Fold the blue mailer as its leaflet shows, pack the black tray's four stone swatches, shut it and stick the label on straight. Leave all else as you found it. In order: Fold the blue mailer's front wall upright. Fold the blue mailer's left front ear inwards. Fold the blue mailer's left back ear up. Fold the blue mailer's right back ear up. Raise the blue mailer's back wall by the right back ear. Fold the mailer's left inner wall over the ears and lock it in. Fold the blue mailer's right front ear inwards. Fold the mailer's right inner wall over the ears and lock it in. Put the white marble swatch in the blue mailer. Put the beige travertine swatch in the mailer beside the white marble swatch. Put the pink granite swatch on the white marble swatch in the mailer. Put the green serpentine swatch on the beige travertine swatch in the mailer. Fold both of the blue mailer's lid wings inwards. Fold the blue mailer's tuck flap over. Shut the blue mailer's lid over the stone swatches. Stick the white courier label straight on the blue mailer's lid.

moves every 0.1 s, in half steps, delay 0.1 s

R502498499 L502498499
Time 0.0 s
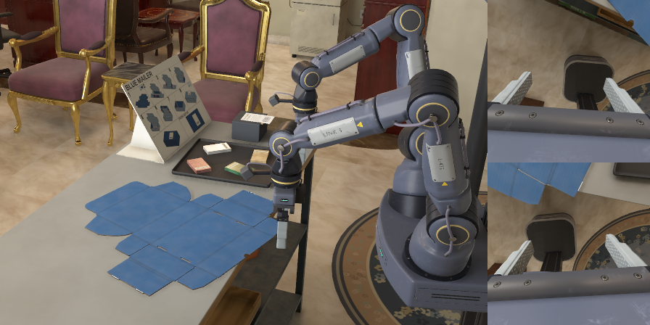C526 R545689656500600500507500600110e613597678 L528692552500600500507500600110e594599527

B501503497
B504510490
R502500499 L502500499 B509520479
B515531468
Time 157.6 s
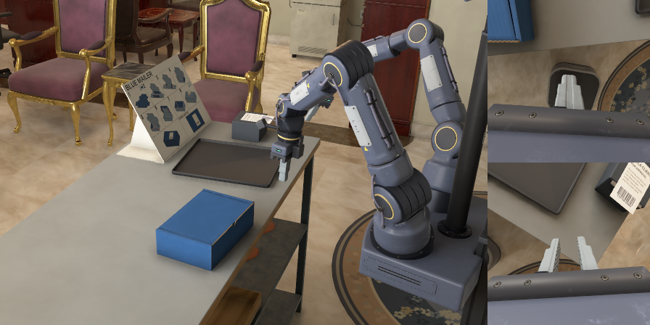C526 R556702762457590513465471589026e638615711 L532705644494600504550500587000e561601583

R470492569515462513500
R471492571515462513500
R470492569514464511500
R474492567514466511500
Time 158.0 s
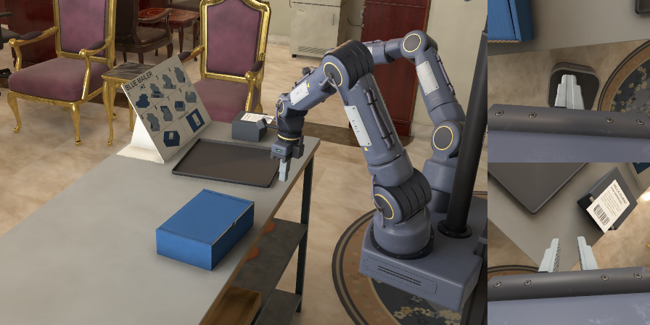C526 R550701775448585508448461576026e638627722 L532705644494600504550500587000e561601583

R483496541510478507500
hold
hold
hold
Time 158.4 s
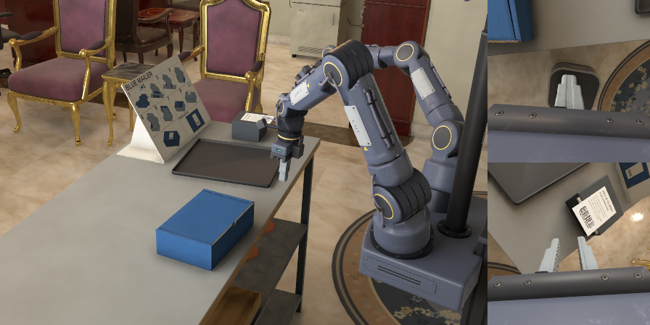C526 R547701784443582505439454564026e635637727 L532705644494600503550500587000e561601583

hold
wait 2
R500496496
hold
hold
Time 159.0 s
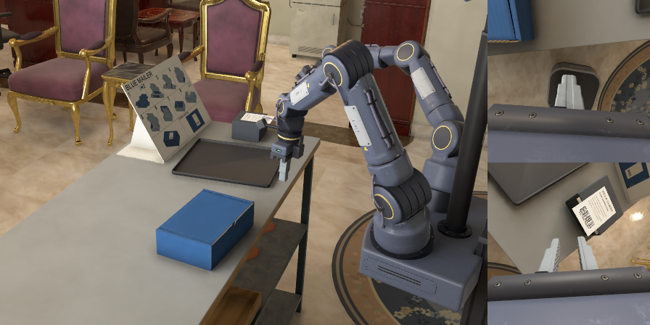C526 R547701784443582505439454564026e635637727 L532705644494600503550500587000e561601583

hold
R496508500512498512500
R487518501523494522500
R486522504529492529500
R484520503529492529500
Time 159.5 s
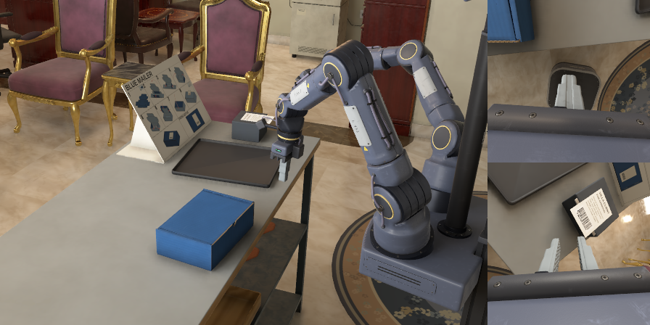C526 R545703784437577510441445559026e639636728 L532705644494600503550500587000e561601583

R485522505529494529500
R484522503529492529500
R484522503529492529500
R484522503529494529500
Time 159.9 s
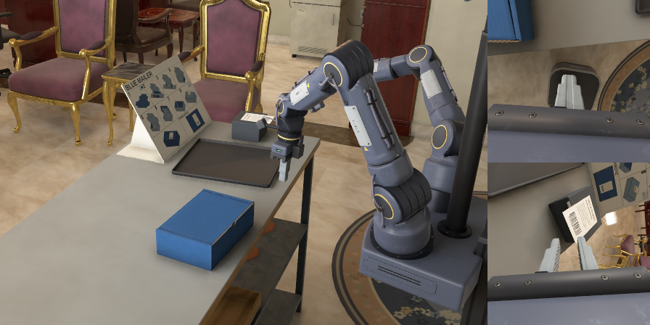C526 R542707785424562519451426545026e648643733 L532705644494600503550500587000e561601583

R484522503530494528500
R485520505530492528500
R484520503529492529500
R481520507529494529500
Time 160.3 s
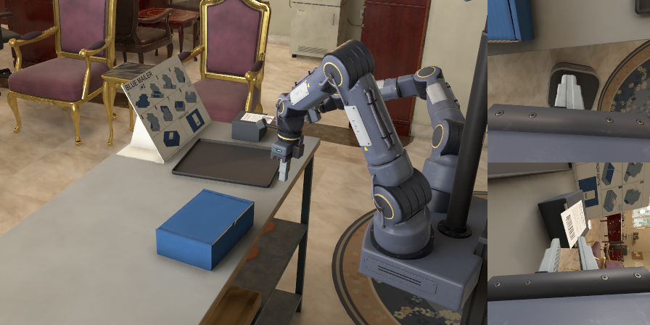C526 R538712786412539526466409523026e657664739 L532705644494600504550500587000e561601583

R468516508524494524500e491658489
R455516512517496518500e460636479
R449512513509498509500e441586481
R450506512e436546485
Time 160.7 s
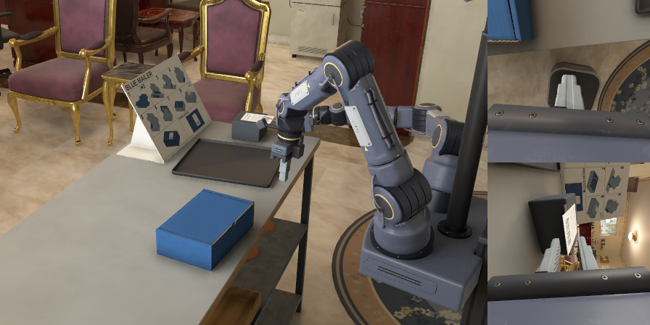C526 R532716789406519527482402506026e657694738 L532705644494600503550500587000e561601583

R468500506e456520491
Re480508496
hold
R501496497501500502474
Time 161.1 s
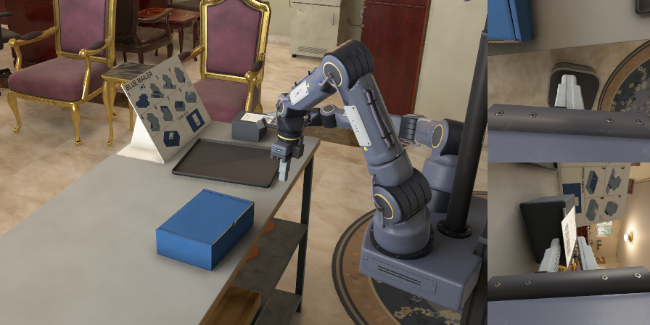C526 R525717791405518527483402505026e648700736 L532705644494600503550500587000e561601583

hold
hold
hold
hold
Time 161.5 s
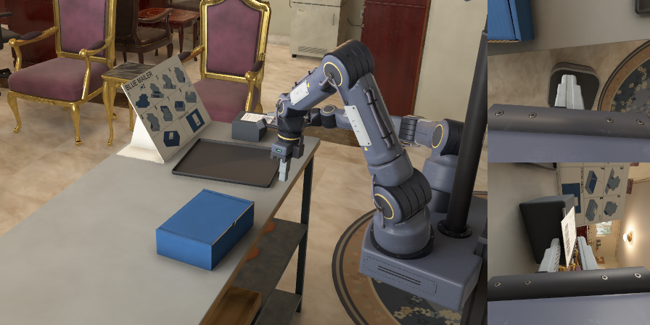C526 R525717791405517527484401505025e648701735 L532705644494600503550500587000e561601583

hold
hold
hold
R501492497 L501498497500500500514
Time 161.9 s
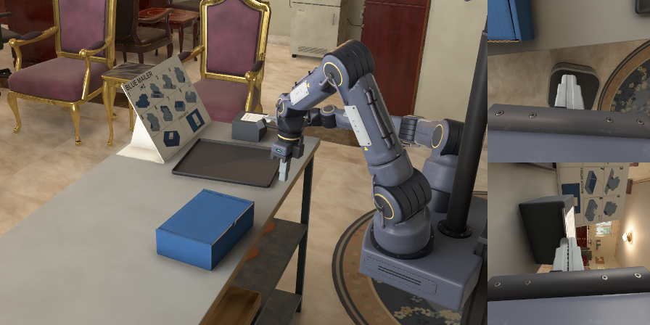C526 R525717791405517527484401505000e648701735 L532705644494600503550500587000e561601583

R501484497
R503470497
R505460491
R504444470
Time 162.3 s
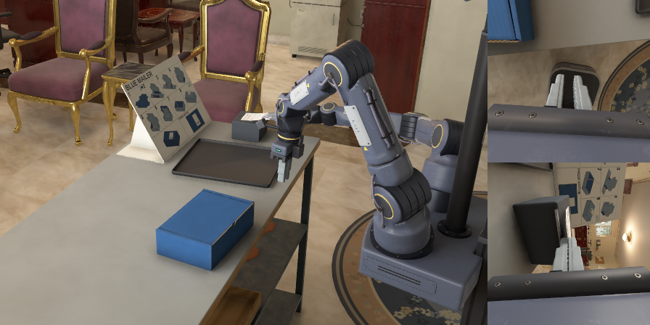C526 R525714791405517527484401505000e649699736 L532705644494600503550500587014e561601583

R497436442500502500500
R488454411
R481482392500502500500
R476498386500502500500
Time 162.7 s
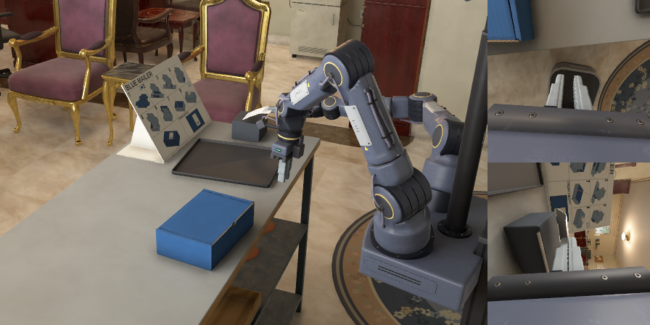C526 R524704778406517528484401505000e653682739 L533705644494600503550500587014e561601583

R477498387
R475498384500502500500
R476498386499504498500e444434484
R476498386e443448482
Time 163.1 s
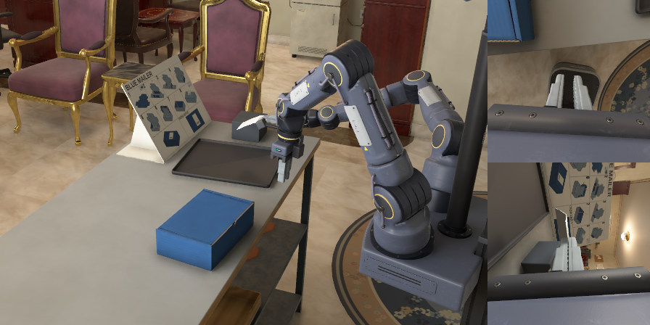C526 R519704755406517530484401506000e647664739 L532705644494600503550500587014e561601583

R476498386502504499500e439466482
R476498386e436478481
R477500387500502500500e433486478
R477498387500502500500e431490474
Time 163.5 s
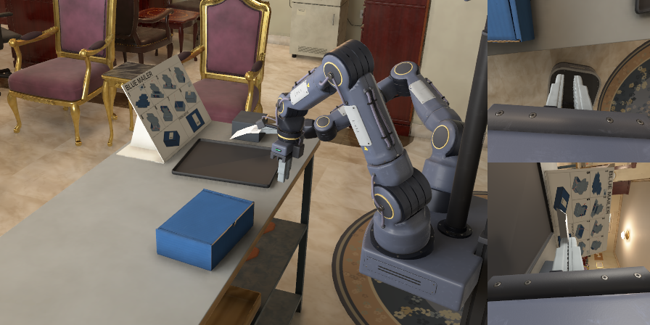C526 R514704732407517532484401505000e635656735 L532705644494600503550500587014e561601583

R476496386500504500500e425496471 L496500495
R476496386e423502467 L463498477500504500500
R475498384499502498500e416492455 L430494457500510500500
R476498386499502498500e412484443 L409494445500512500500
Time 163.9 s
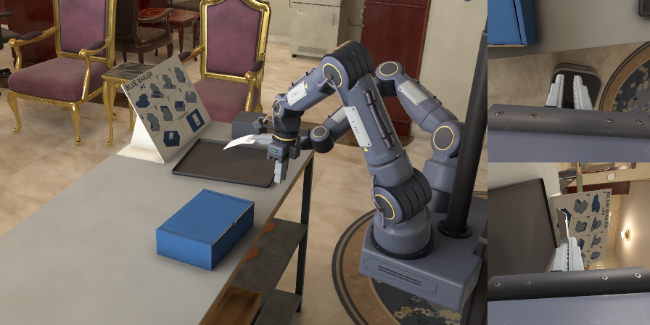C526 R510704712408517534484401506000e621655729 L530705643494600503551500586014e561601583

R477496387500504500500e417492444 L409494445500512500500
R479498387e418510441 L409494445500512500500
R478498389500504500500e421518437 L409492445498512501500
R477498387e424512431 L409492445498512501500
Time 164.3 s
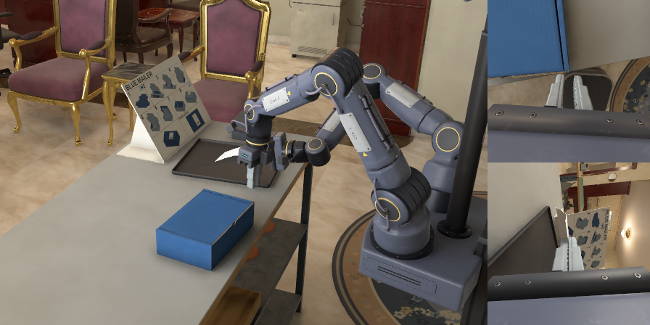C526 R504704686408518536484402507000e604653718 L509704630495600504559500581014e555603577

R479498387500502500500e425496413 L409494445499512503500
R479496387500502500500 L409494445501512502500
R479496387500504500500 L409494445500514500500
R477496387e443518409 L410494447498512501500
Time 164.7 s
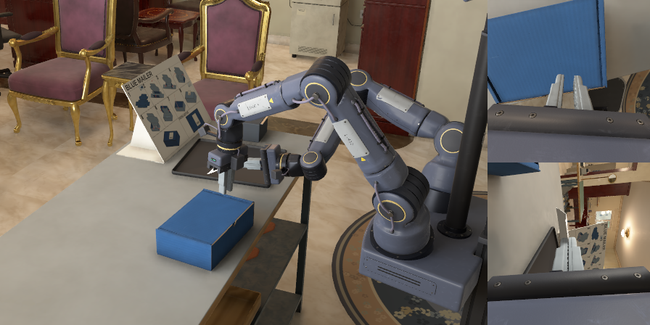C526 R499704663409518538484402507000e589654701 L489703619495600504566500575014e549608574

R477498387500504500500e448522405 L409494445498512501500
R479498393e456526408 L411494446499512503500
R480496388501502502500e462522403 L415494449501512502500
R480496390499502503500e469522400 L449496471
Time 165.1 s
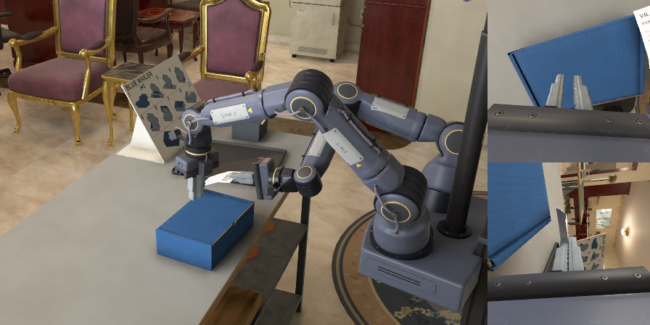C526 R495704643410518540484402507000e578657682 L472702609495600504572501570014e540615572

R479496387498502501500e474524391 L482496489
R480496390500504500500e483528396 L503496501498500501500
R483496400
R489498433
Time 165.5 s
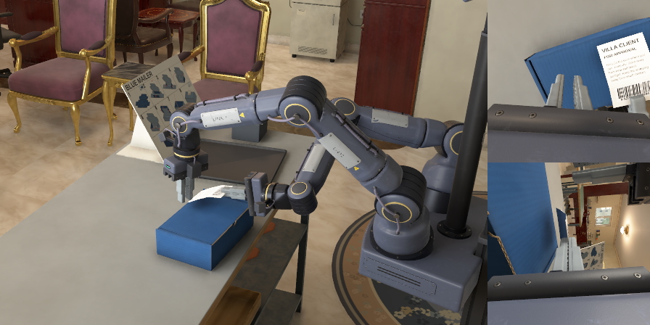C526 R489703617411518543484402508000e573662661 L466702605495600504574501567014e537618572

R497498475
hold
hold
hold
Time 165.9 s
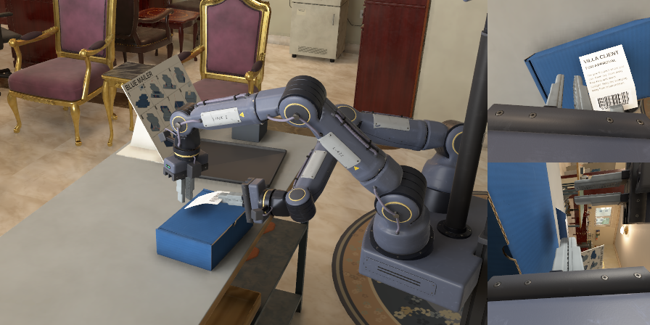C526 R488703612411518543484402507000e573664652 L466702605495600504574501568014e537618572

hold
R503498503
hold
hold
hold
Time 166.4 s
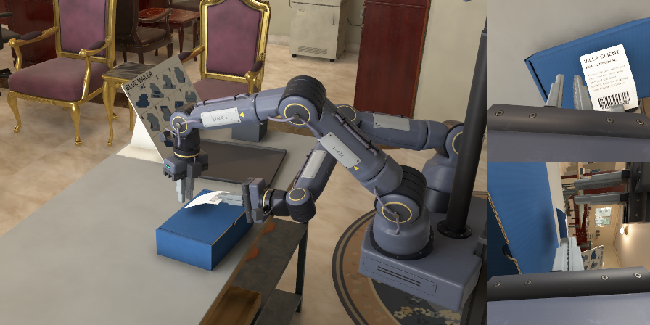C526 R488703612411517542484402507000e573664653 L466702605495600504574501568014e537618572

R506522499 L519510537
R509544500 L536526569
R511550499 L540544578
R512540497 L532554560
